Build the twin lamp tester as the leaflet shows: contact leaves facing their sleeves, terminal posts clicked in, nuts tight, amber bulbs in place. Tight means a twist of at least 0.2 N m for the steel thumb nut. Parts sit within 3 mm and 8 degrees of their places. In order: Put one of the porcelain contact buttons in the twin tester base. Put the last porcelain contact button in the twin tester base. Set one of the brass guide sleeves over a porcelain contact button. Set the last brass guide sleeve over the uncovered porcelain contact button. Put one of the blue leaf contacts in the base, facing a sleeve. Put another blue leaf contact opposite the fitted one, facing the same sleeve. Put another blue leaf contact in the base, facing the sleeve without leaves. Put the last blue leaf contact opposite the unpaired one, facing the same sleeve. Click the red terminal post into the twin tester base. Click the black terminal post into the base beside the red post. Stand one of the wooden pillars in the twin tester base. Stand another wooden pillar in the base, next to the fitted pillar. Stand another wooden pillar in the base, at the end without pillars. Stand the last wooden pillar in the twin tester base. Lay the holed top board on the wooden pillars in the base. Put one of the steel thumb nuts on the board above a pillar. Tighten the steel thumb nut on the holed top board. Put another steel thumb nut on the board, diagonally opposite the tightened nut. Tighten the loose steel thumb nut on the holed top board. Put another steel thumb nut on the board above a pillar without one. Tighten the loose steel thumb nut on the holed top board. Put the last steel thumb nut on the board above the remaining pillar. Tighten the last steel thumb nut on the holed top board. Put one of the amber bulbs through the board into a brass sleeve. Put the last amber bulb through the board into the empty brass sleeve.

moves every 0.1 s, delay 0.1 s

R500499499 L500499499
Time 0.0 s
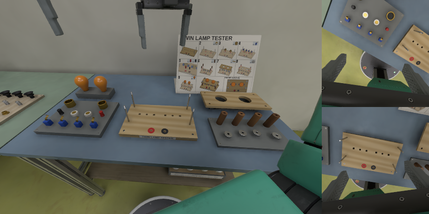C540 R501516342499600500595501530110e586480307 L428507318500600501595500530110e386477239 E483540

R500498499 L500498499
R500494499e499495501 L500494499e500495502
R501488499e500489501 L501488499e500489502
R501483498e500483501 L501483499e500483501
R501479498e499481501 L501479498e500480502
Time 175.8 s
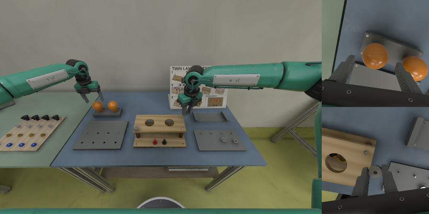C542 R530602356500600500585500553025e613533315 L394608384500600500599500517079e360547297 E500542

R489503506501480500500
R499506500500491500500
R502503499
hold
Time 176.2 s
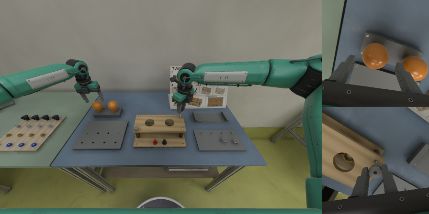C542 R527603358500600500574500567025e609533317 L394607384500600500599500517079e360547297 E500542

hold
hold
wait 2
R502499499
hold
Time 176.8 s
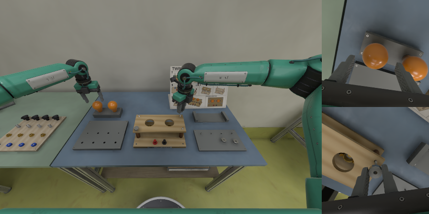C542 R527604358500600500574500567025e609533317 L394607384500600500599500517079e360547297 E500542

hold
hold
R501507499500497501500
R501514499500495501500
R501516498500496500500
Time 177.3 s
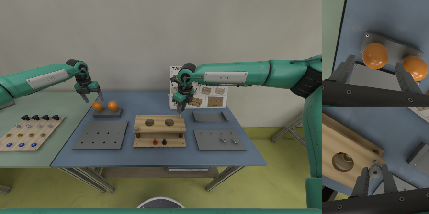C542 R527604358500600500573500568025e610534318 L394607384500600500599500517079e360547297 E500542

R501513498501497500500
R501510499501498500500
R501507499
R501507499
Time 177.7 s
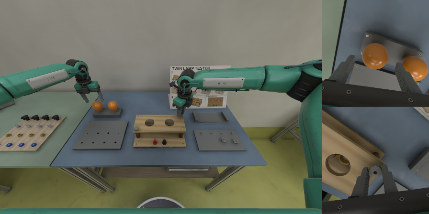C542 R527611358500600501569500572025e610537318 L394607384500600500599500517079e360547297 E500542

R501507499
R501505499
hold
R500501499
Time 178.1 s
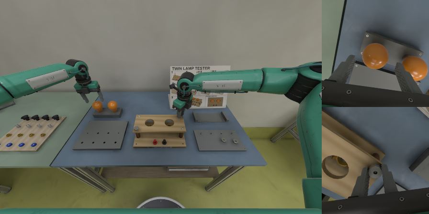C542 R527613358500600501569500572025e610538319 L394607384500600500599500517079e360547297 E500542

hold
R500501499500504500500
R500501499500523501500
R500501499500544501500e498495500
R500501499500555500500
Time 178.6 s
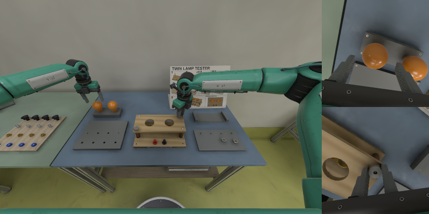C542 R527613358500600501578500563025e610538319 L394607384500600500599500517079e360547297 E500542

R500501499500558500500
R500501499500558500500e495494501
R500501499500559500500
R500501499500559501500e496492500
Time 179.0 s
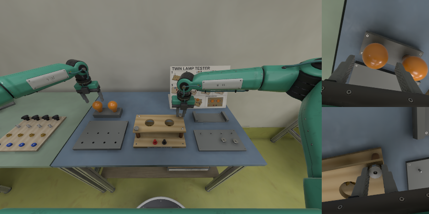C542 R527613358500600501599500487025e609535319 L394608384500600500599500517079e360547297 E500542

R500501499500558501500
R500501499500558500500
R500501499500558500500e495492500
R501501499500558500500
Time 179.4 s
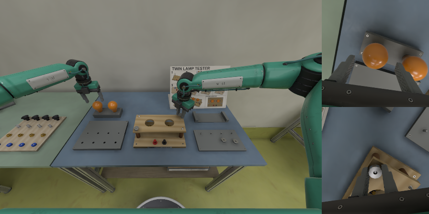C542 R527613358500600501549501413025e607531318 L394608384500600500599500517079e360547297 E500542

R501501499500558500500e494491500
R501501499500559500500
R500501498500558500500e493490500
R500501498500558500500
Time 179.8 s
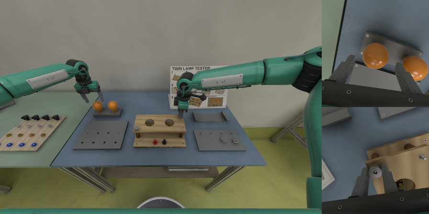C542 R527613359500600501468500405025e605526318 L394607384500600500599500517079e360547297 E500542

R500501498500559500500e491489500
R500501498500559500500
R500501498500558500500e491488499
R500501498500558500500
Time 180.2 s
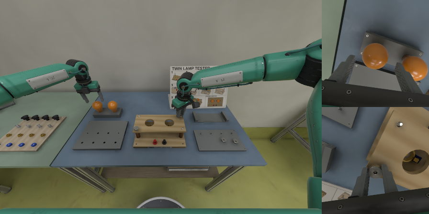C542 R527613359500600501408500460025e602521317 L394607384500600500599500517079e360547297 E500542

R500501498500558500500
R500501498500558500500e496498501
R500501498500558500500
R500501498499558501500e499502502
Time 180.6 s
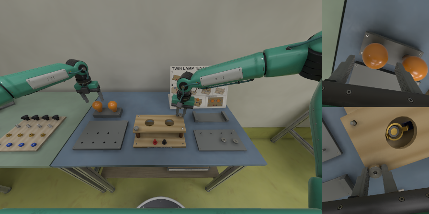C542 R527613359500600501409500541025e600517316 L394607384500600500599500517079e360547297 E500542

R500501498499558500500e500503502
R500501498500558500500
R500501498500555500511
R500501498500537500500
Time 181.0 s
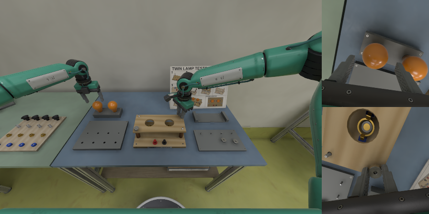C542 R527613359500600501468499595025e599516316 L394608384500600500599500517079e360547297 E500542

R500500498500514500500
R500499499500482500500
R501499499500457500500
R502499499500445500500
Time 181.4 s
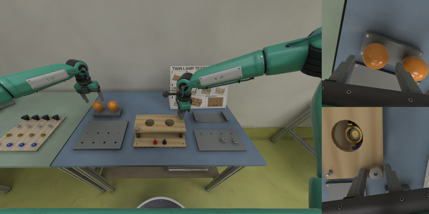C542 R527614358500600500471500596036e600517316 L394608384500600500599500517079e360547297 E500542

R501499499500443501500
R501499499500442501500e507515503
R501499499500442500500
R500499499501442500500
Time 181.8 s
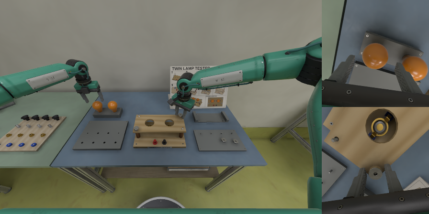C542 R527614358499600500415500553036e603522317 L394607384500600500599500517079e360547297 E500542

R501500499501442500500
R501500499500442501500e505511502
R501499499500442501500
R501499499500442500500
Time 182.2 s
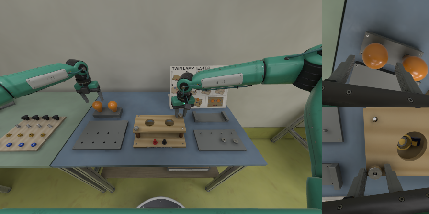C542 R527614358500600500404500472036e605527318 L394607384500600500599500517079e360547297 E500542

R501500499501442500500
R501499500500443500500
R501499499500442500500e502509502
R501499499500442501500
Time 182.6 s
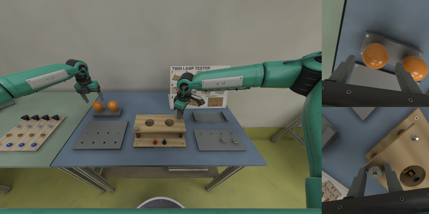C542 R527614358500600500456500410036e607532318 L394607384500600500599500517079e360547297 E500542

R501500499500442501500
R501500499500442500500e501509502
R500499499501442500500
R500499499501442500500
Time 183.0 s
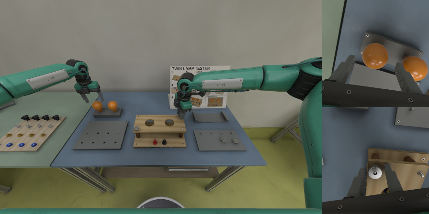C542 R527614358500600500537500407036e609535318 L394608384500600500599500517079e360547297 E500542

R501499499500442500500e500509502
R501499499500442500500
R501499499500442500500
R501500499500442500500e501506501
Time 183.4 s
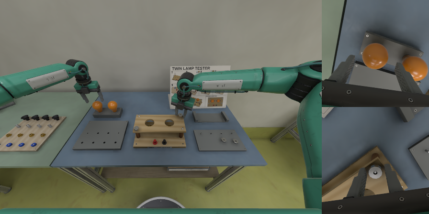C542 R527613358500600500594501465036e610538319 L394607384500600500599500517079e360547297 E500542

R501500499500442500500
R500499499500443500500
R501499499500446500481
R501499499500463500500
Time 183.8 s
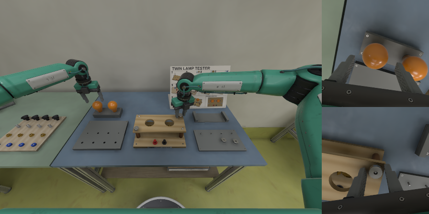C542 R527614358500600500584500554032e611542319 L394607384500600500599500517079e360547297 E500542

R500499499500483500500e498500501
hold
hold
hold
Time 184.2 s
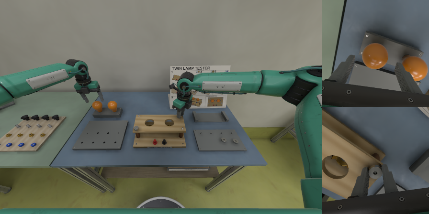C542 R527613358500600500568500573025e610541319 L394607384500600500599500517079e360547297 E500542

R500499499500523500500
R500499499500546500500
R500499499500557500500e498494500
R500499499500558500500
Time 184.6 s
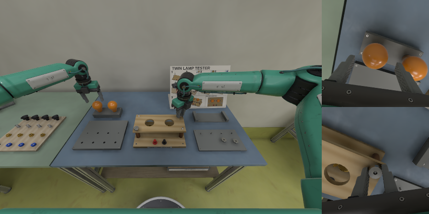C542 R527613358500600500588500548025e610541319 L394607384500600500599500517079e360547297 E500542

R500499499500558500500
R500499499500558500500e498494500
R500499499500558500500
R500499499500558500500
